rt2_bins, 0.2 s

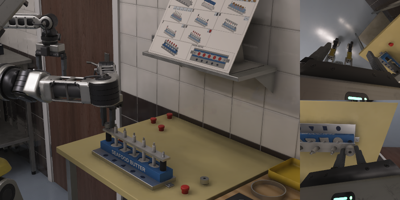R 288 -378 115, 1 0 -100, 19 98 0, 29. L 401 -48 248, 0 0 -100, 0 -100 0, 110. Base. Camera -1106 -1205 757, 86 40 -32, 43 -90 0

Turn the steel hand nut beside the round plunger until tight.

0 128 128 128 128 128 54 255 128 128 128 128 128 128 0 128 128 128
